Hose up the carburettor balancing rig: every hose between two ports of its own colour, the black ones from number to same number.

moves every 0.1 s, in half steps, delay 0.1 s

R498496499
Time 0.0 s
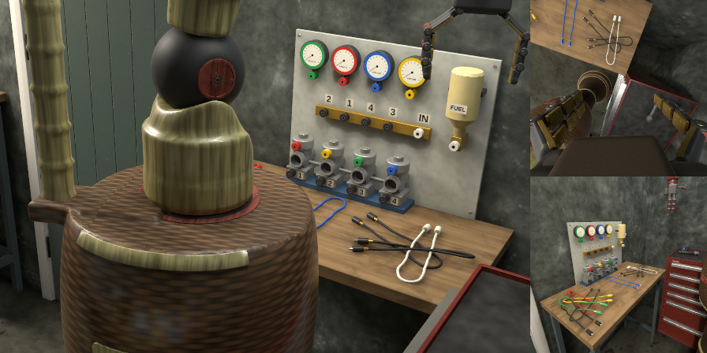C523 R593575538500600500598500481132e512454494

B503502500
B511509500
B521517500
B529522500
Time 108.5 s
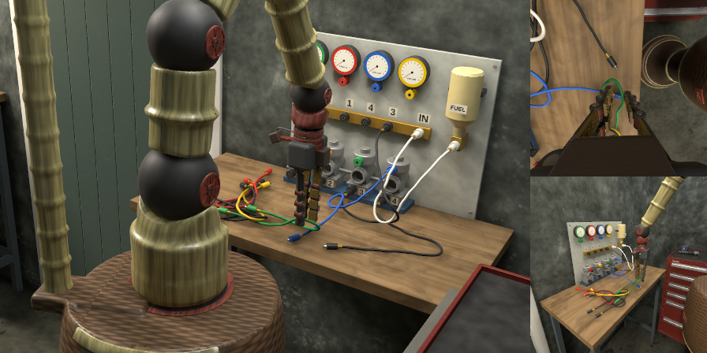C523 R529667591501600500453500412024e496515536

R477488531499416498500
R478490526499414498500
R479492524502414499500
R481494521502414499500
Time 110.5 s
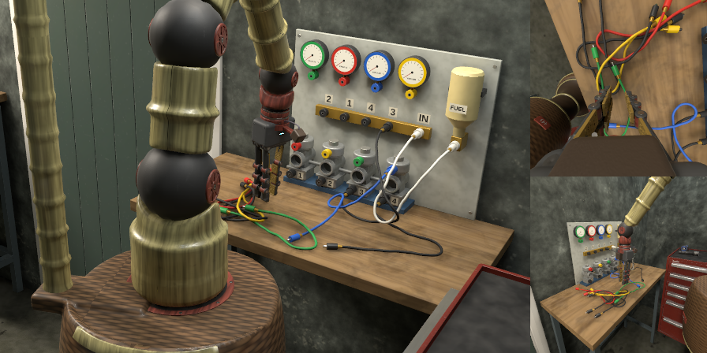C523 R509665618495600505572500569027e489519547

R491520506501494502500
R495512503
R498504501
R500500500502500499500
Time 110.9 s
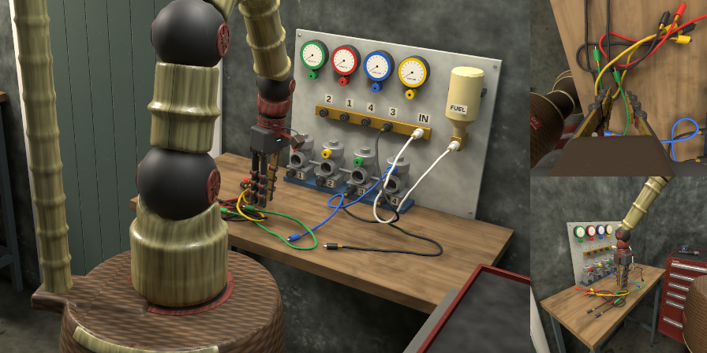C523 R507670621494600504565501576027e490522552

hold
hold
hold
hold
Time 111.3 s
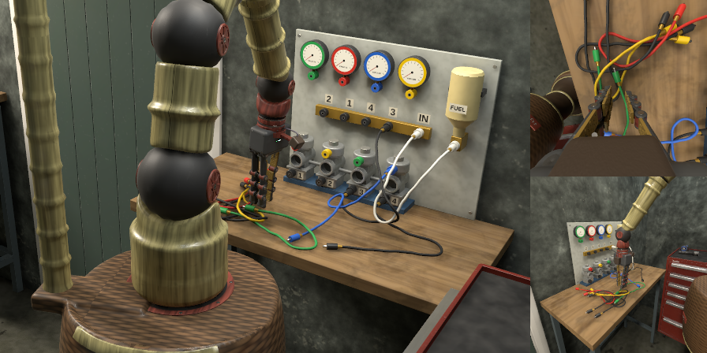C523 R507671621494600505565500576027e490522552

hold
hold
hold
R489504507500480500496
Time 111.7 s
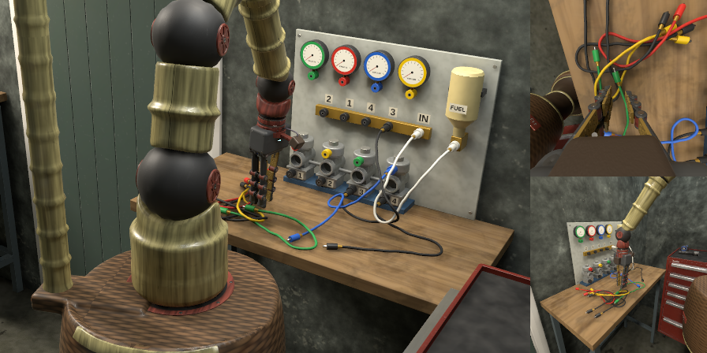C523 R507671621494600505565500576027e490522552

R479514516500464500500
R478528518500462500500
R485534512500472500500
R491530504500484500500
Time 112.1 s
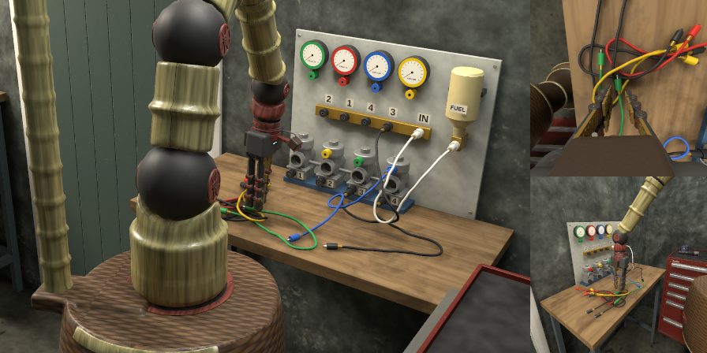C523 R504675624493600503547500588026e489525556

R496520499500494500477
hold
R501500498
hold
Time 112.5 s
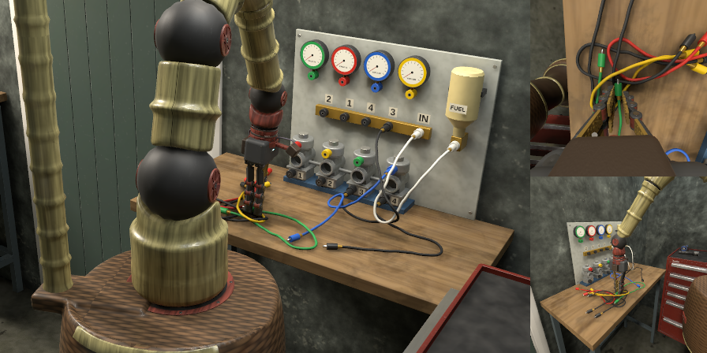C523 R503679624493600502543501590014e489528559

hold
hold
hold
hold
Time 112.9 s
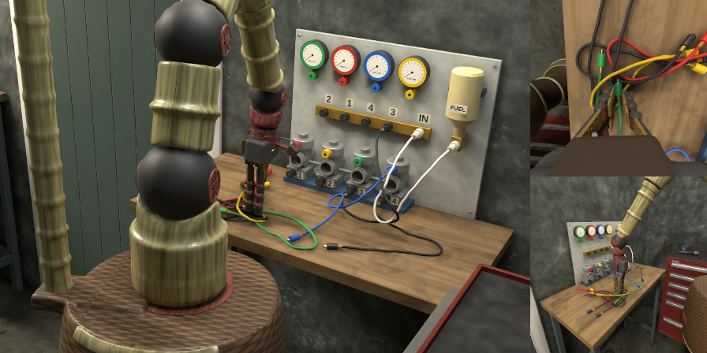C523 R503679624493600503543501590013e489528559

hold
hold
R505474495
R510450491502504499500
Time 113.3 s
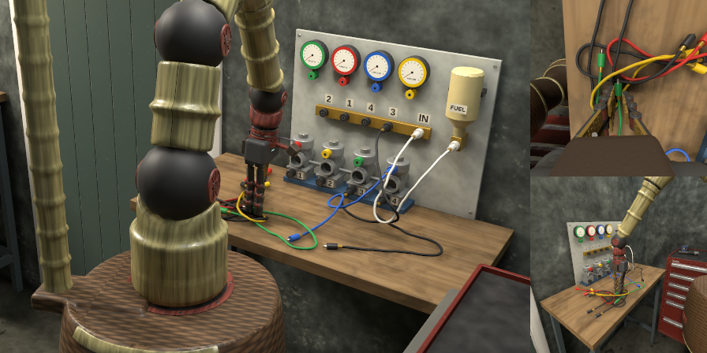C523 R503679624493600503543501590013e489528559

R528430474502524499500
R546428455498548501500
R560438443498568499500
R564452442498578499500
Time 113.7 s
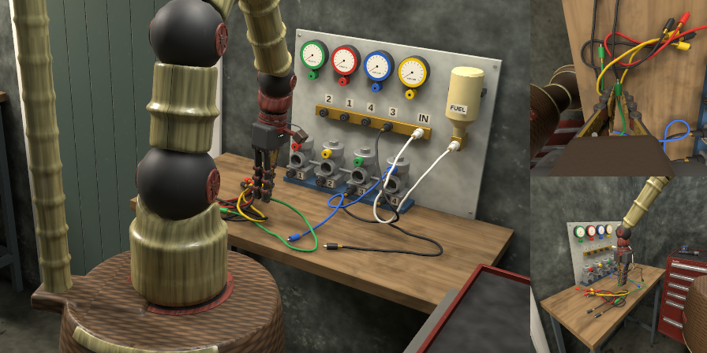C523 R508668620494600505557500582013e490520550

R562464443495582497500
R561466447495582497500
R560468452495582497500
R563470457496582499500
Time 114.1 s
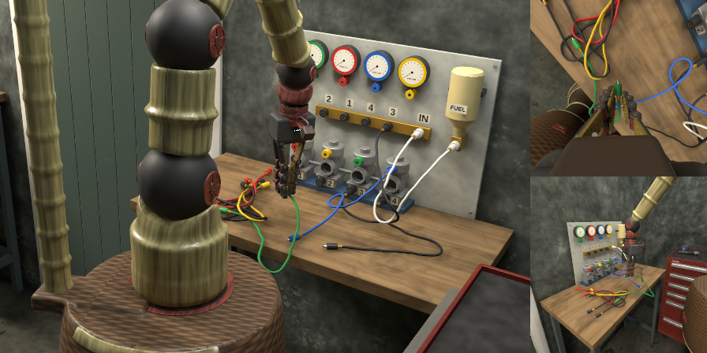C523 R522659608498600505594500534013e491515539

R569470472496582499500
R577470493498580499500
R576476524498576499500
R570486548498570499500
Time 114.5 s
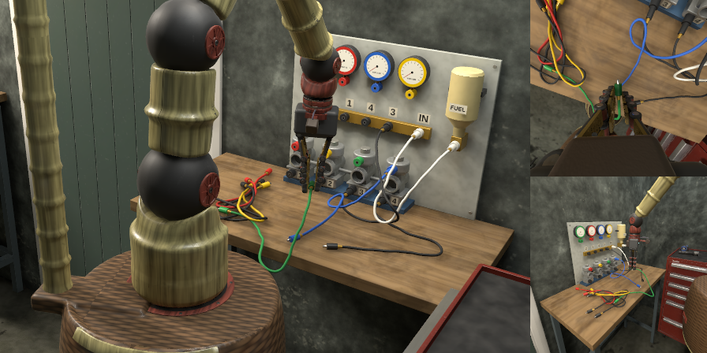C523 R536653604500600504598501478013e495513535

R561494567498552499500
R552496573498534499500
R546498573500516500500
R543498571
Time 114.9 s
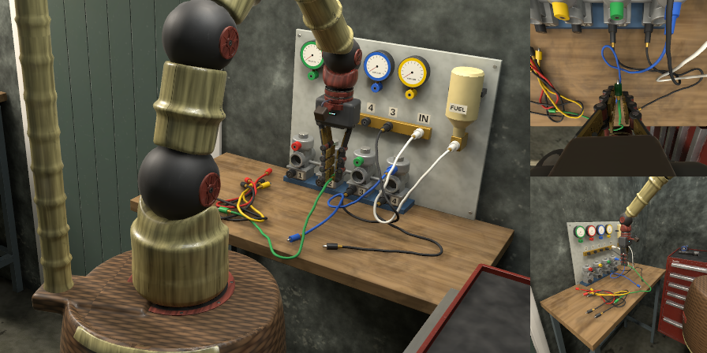C523 R548652617501600501585500448013e502518544

R541500564
R535500557
R525502541
R518498528
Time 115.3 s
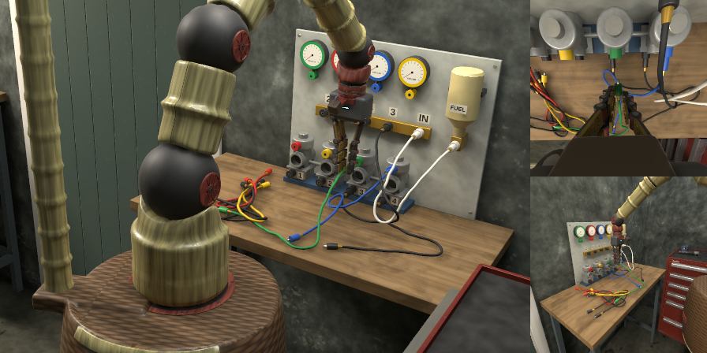C523 R556653630500600502585501447013e508525553

R510496516
R504496509
R502496506
R501496504
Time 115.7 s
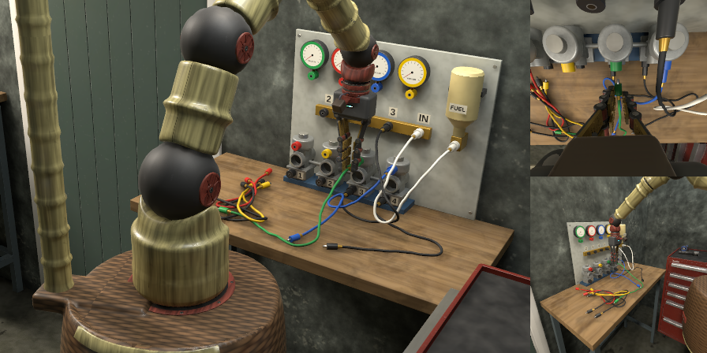C523 R559653633501600502585501447013e510528556

hold
hold
hold
hold
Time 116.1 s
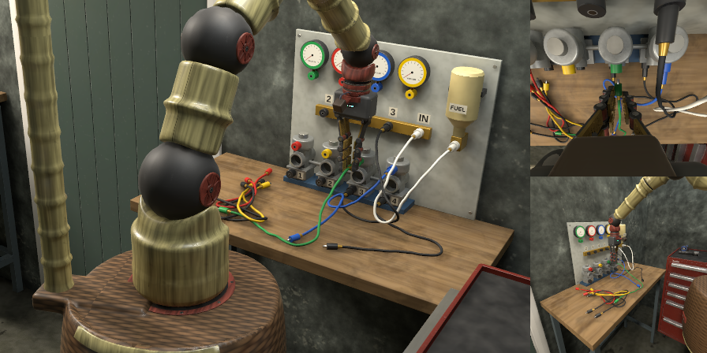C523 R559653634501600502585501447013e510528556

hold
R496496499
R493496498
hold
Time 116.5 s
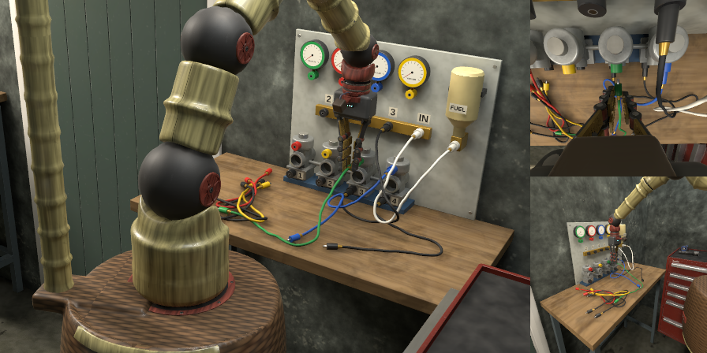C523 R559653634501600502585501447013e510528556

hold
hold
R502496506500502500500
R504496514498502501500
R506496517
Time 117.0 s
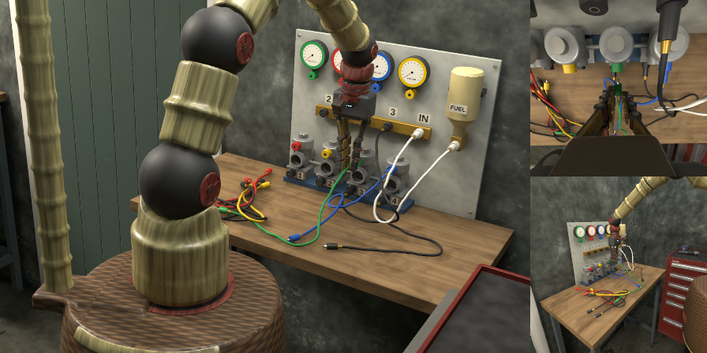C523 R559653634501600502585501447013e510528557

R506496515500500500500
R508492516503500497500
R510490516505500497500
R514488521507500496500
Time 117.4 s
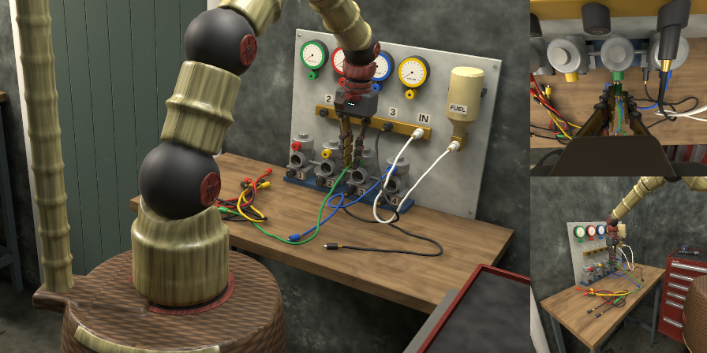C523 R560653637500600501585500447013e511531559

R517488527509500496500
R518486530
R519486532509500494500
hold
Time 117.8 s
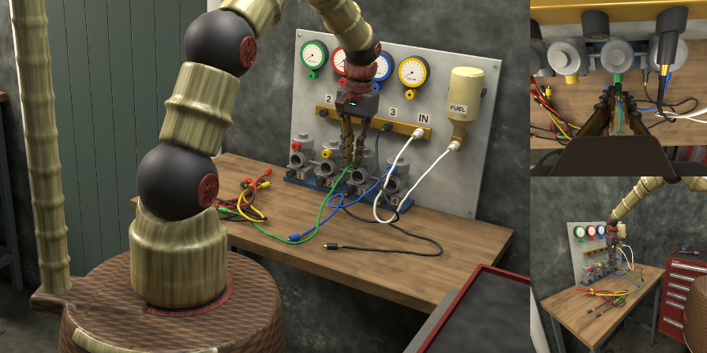C523 R561653638500600501584501447013e513533561

hold
hold
hold
hold
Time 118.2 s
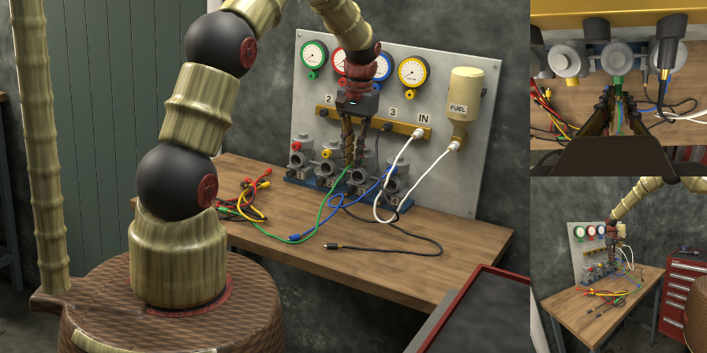C523 R561653639501600501584500446013e513533562

R507490513507500496500
R503492503504500499500
R498496499502500499500
R496496493501498502500
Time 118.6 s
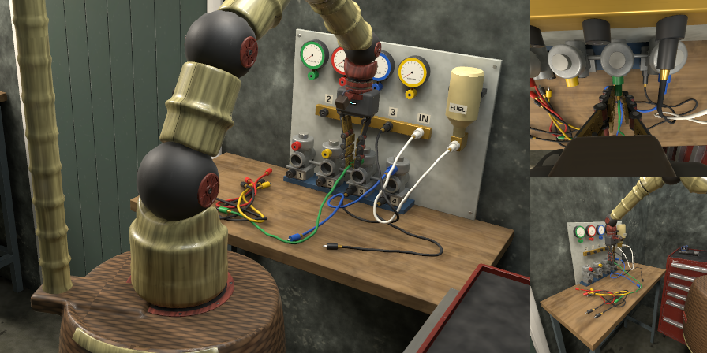C523 R561653639501600501584500446013e513533561

R494496493
hold
R494498493
R494496493498500501500
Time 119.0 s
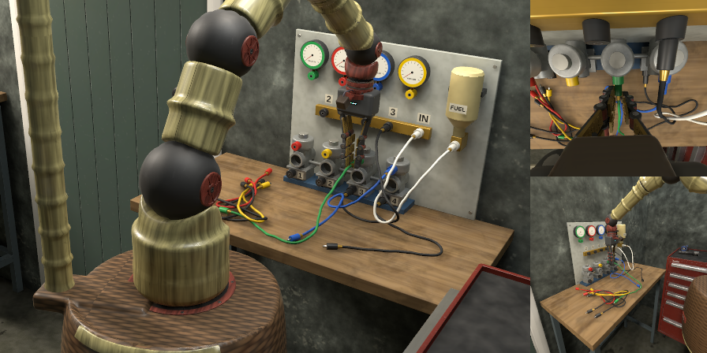C523 R561653639500600501585501447013e512532560

hold
hold
R497496497500500500500
hold
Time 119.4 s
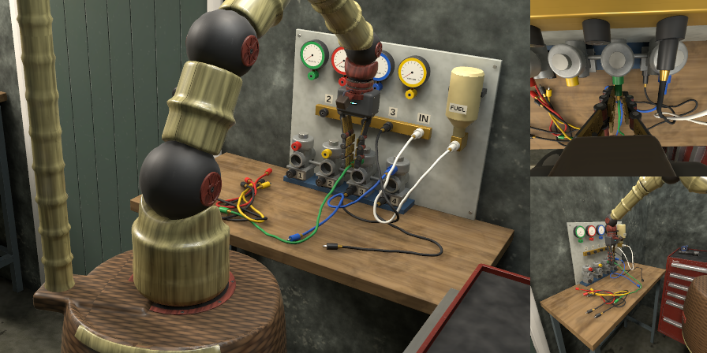C523 R561653639500600501585500447013e512532560

hold
hold
R498496499
hold
hold
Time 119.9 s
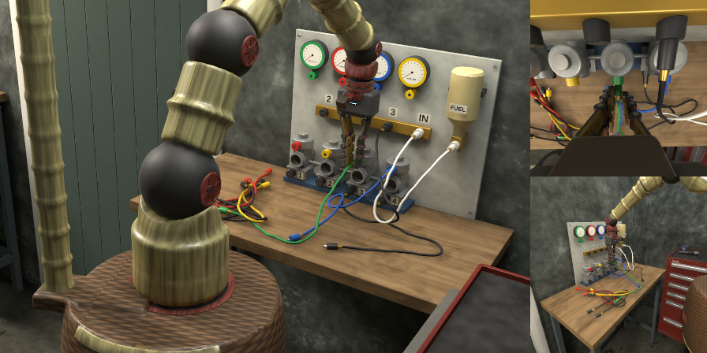C523 R561653639500600501585500447013e512532560

hold
R498496499500500500513
hold
hold
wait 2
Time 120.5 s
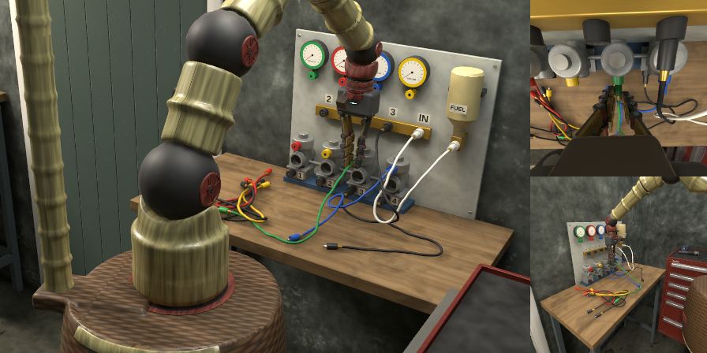C523 R561653639500600501585501447018e512532560

hold
hold
R491482488
R480462472
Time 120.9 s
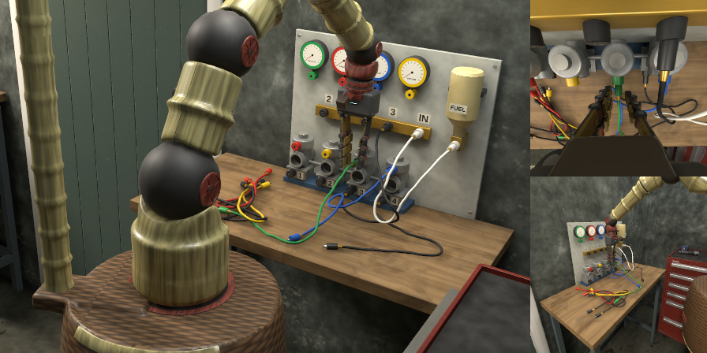C523 R561653639500600501585501447026e512532560

R469450452500500500500
R458458434498500501494
R452474426
R449488424
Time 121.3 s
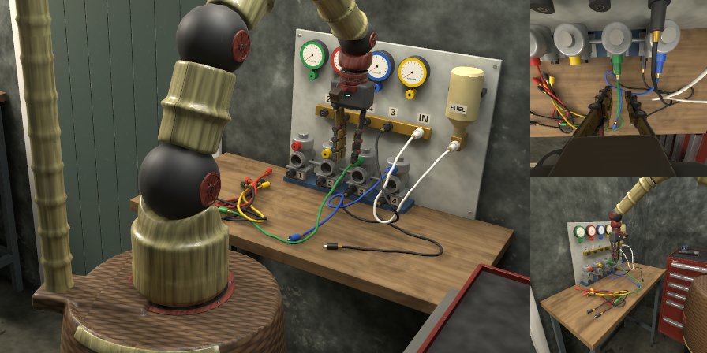C523 R556646631500600501585500447026e507524553

R449496422500498500500
R448498420500496500500
R447496421498494501500
R447494421498492501500
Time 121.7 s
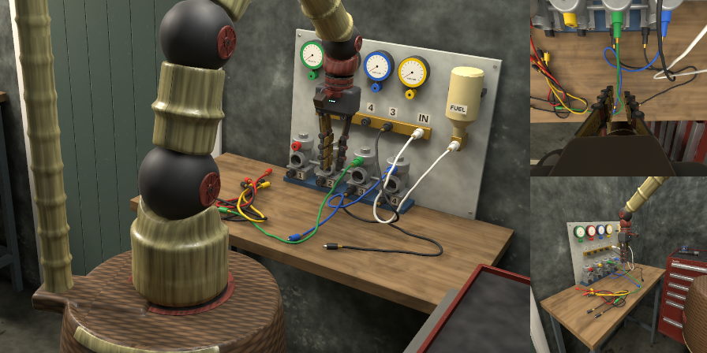C523 R545645614501600501585500448020e500516541

R444490426498488501500
R443484432498488501500
R448476458499488502500
R456470491499490502500
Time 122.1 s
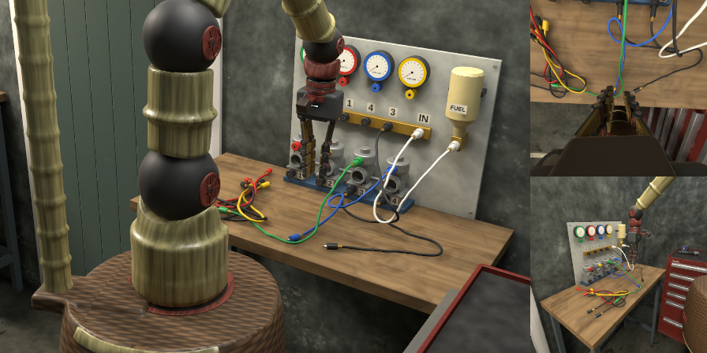C523 R534643600501600501589500455020e492510530

R452470529498488501500
R436478558498486501500
R414494576500482500500
R402508585501478502500
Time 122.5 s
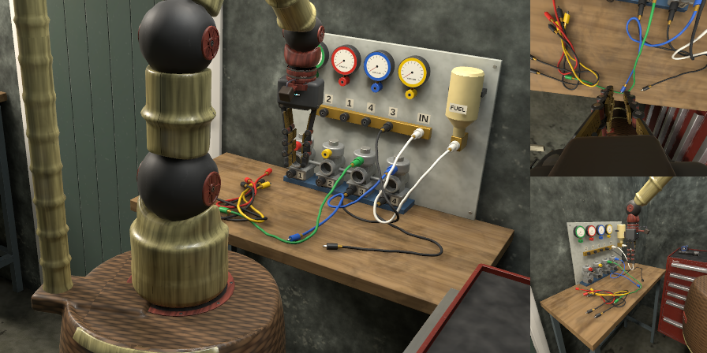C523 R523639607500600500593500463020e487508528

R398530586501476502500
R402550583501476502500
R410568577502480501500
R422574568502482501500
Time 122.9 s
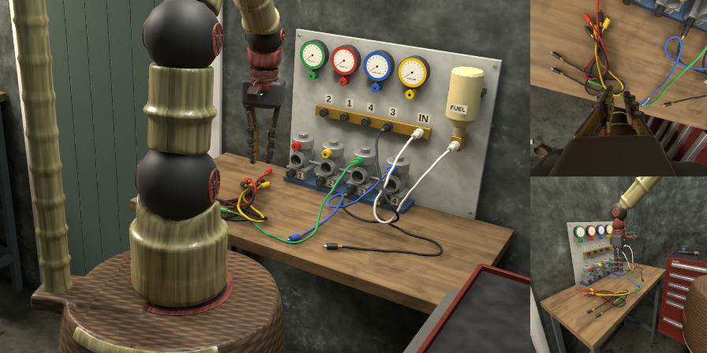C523 R505645622501600499597499476020e483513541

R441572550502488501500
R462566530502492501500
R484550517
R498534509
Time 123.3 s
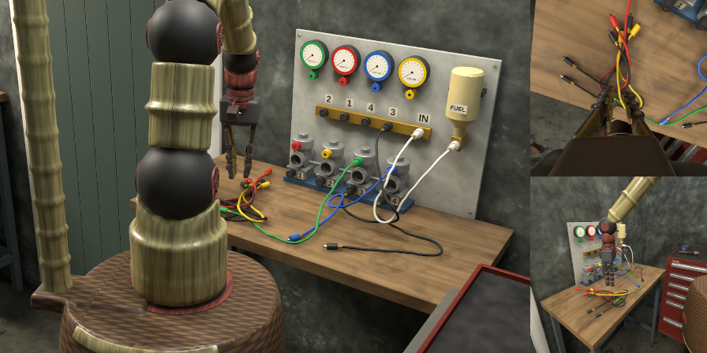C523 R492661634501600499599499486020e480521555

R503520505
R503512503
hold
hold
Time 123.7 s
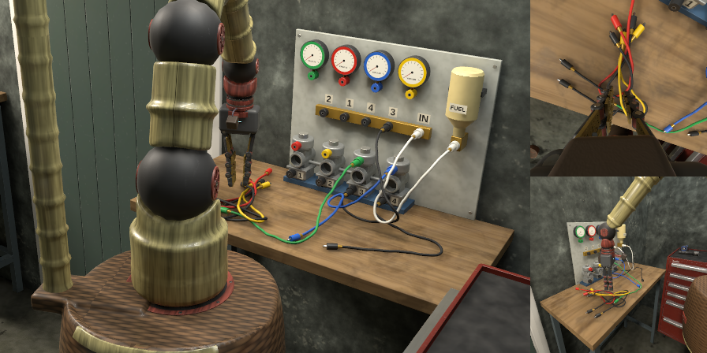C523 R492665635500600500599500486020e480524559

hold
hold
R503498497
hold
R505498497
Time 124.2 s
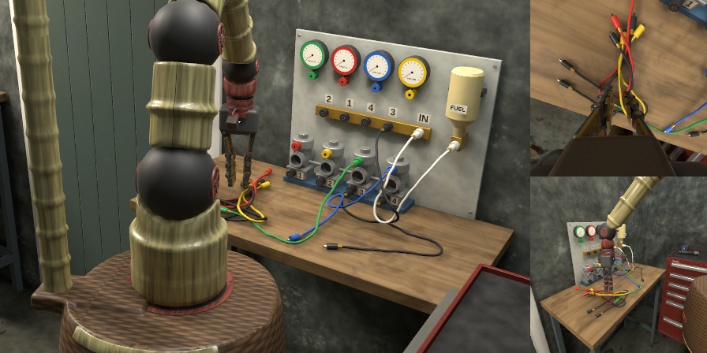C523 R492666635500600500599500486020e480524559

R505498497
R505498497
hold
hold
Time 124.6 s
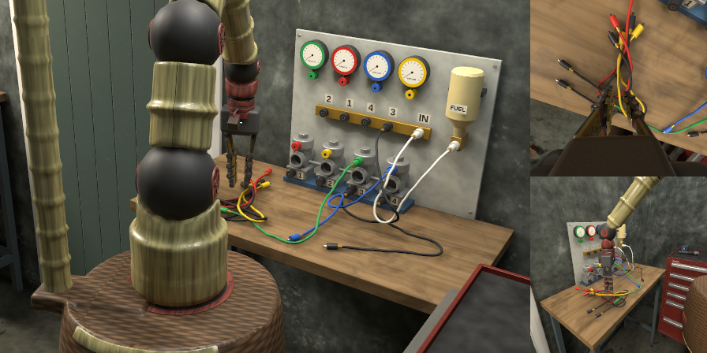C523 R492666635500600500599500486020e481524559

hold
R503514505500500500496
R507532511
R507548511
R506546509
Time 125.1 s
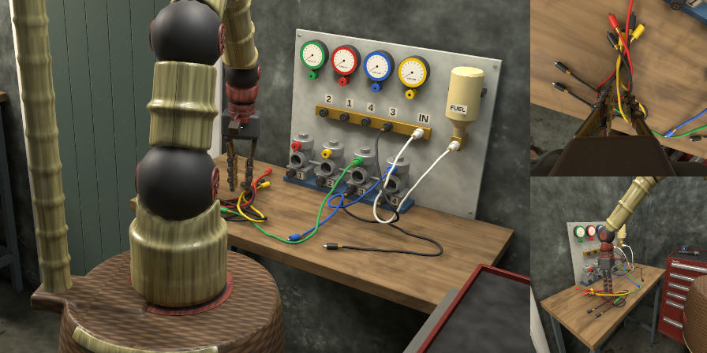C523 R493670637500600500599500486019e481527562

R503534503
R502520499
R501506498
R501502496
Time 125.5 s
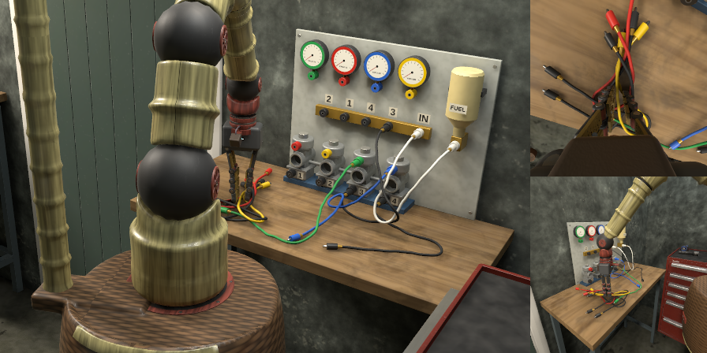C523 R493677638500600500599500486016e482531566

hold
R501498498500500500484
hold
hold
hold
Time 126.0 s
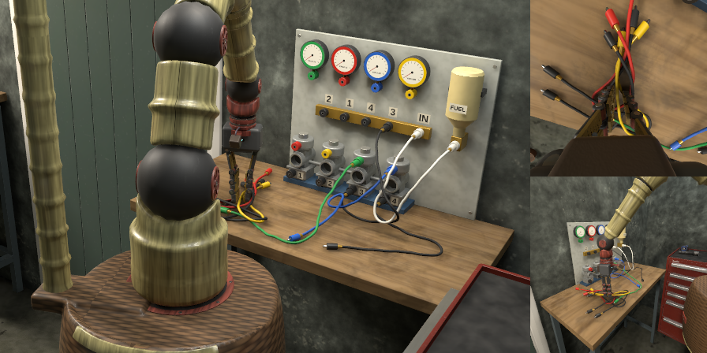C523 R493678638500600500599500486016e482531566

hold
hold
hold
hold
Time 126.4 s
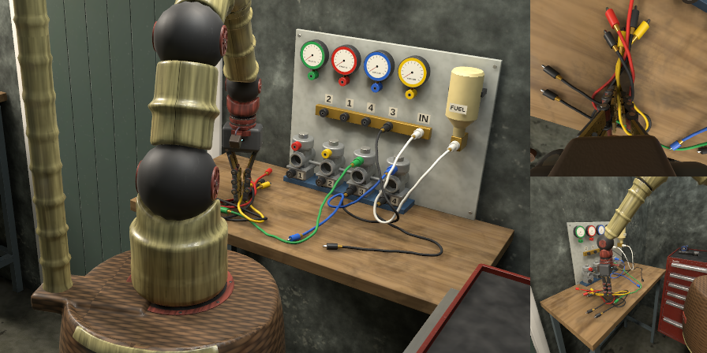C523 R493678638500600500599500486005e482531566

hold
hold
hold
hold
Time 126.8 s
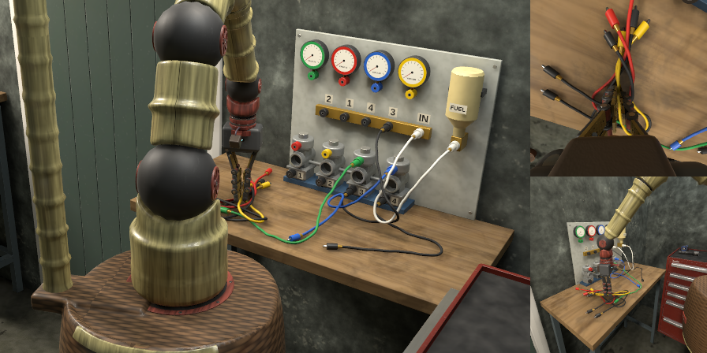C523 R493678638500600500599500486004e482531566

hold
hold
R499496498
hold
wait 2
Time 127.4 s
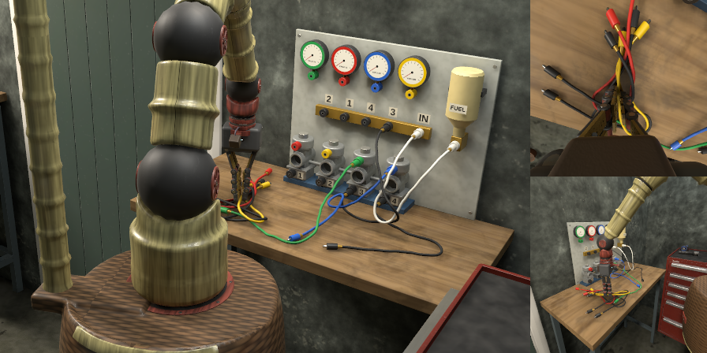C523 R493678638500600500599500486004e482531566

R500474492
R498452484
R497430474502502499500
R496426462500506500500
R496428453500510500500
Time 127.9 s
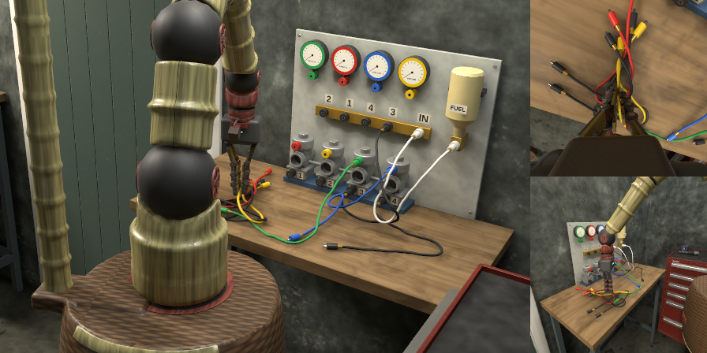C523 R493672636500600500599500486004e481526561

R494436446498510501500
R494446437498508501500
R494454436498506501500
R495468441
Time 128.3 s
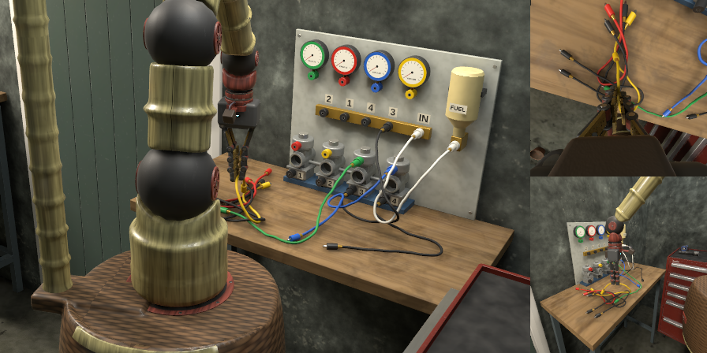C523 R491657625501600501598500479004e479517548

R496478453
R499490473
hold
R501498498
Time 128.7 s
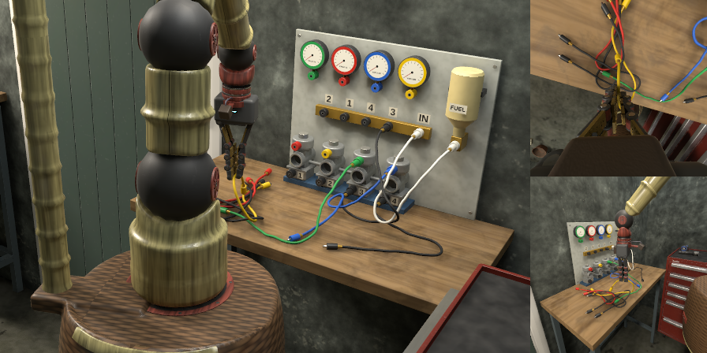C523 R490653616501600501598500478004e478513539

hold
hold
hold
hold
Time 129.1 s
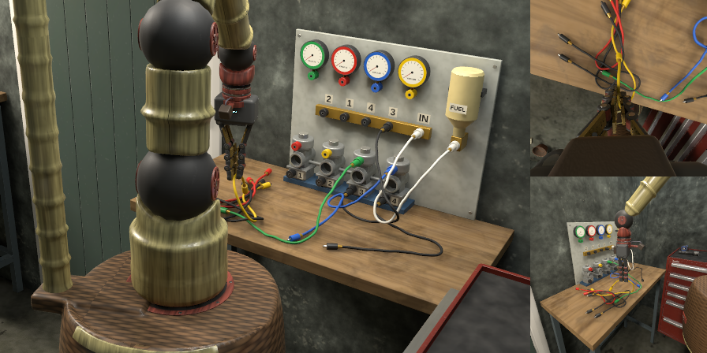C523 R490653616500600500598500478004e478513539

hold
hold
R522496490500502500500
R544494480
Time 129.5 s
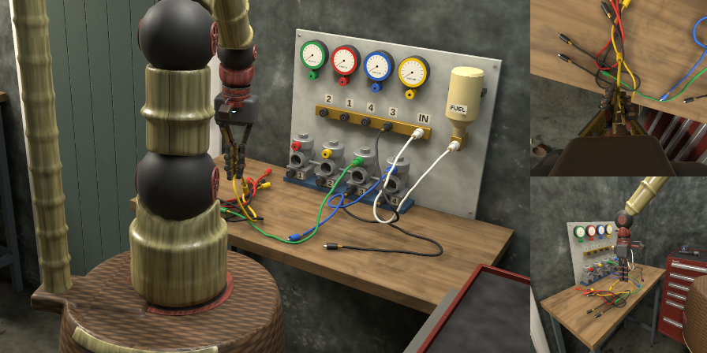C523 R490653616500600500598500478004e478513539

R569492472501508502500
R581492469500514500500
R587498469500518500500
R587506476499520498500
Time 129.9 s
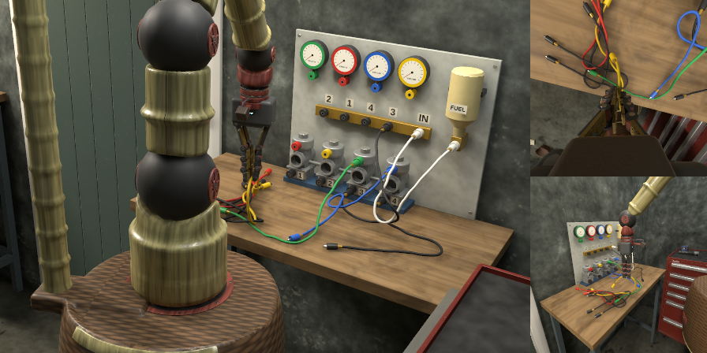C523 R502652612499600500596501473004e482512537

R585522484499524498500
R576538491499526498500
R555560490499524498500
R531574486499522498500
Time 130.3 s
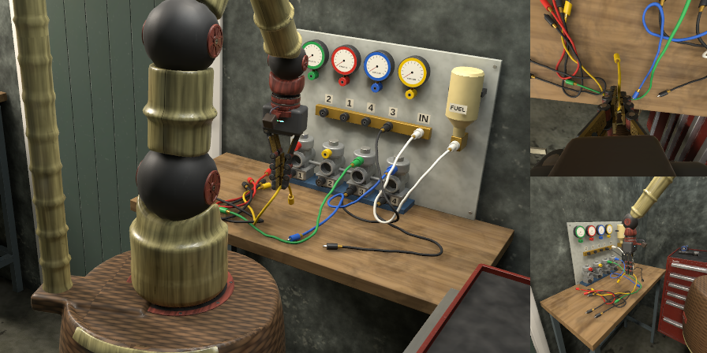C523 R518657608499600500591501458004e490514539

R506582476499518498500
R492578475501514498500
R486562477
R489544482
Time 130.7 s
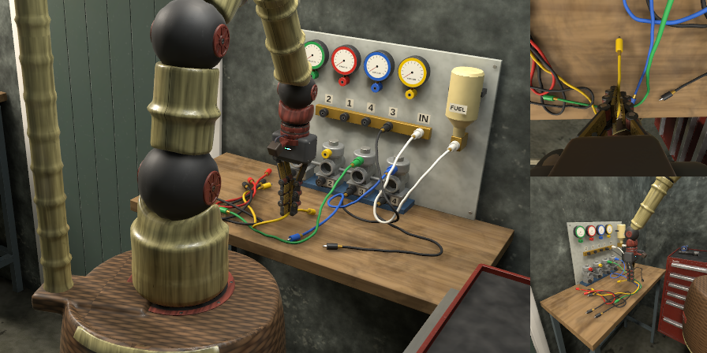C523 R523670605500600499585500447004e495521546

R496522491
hold
hold
hold
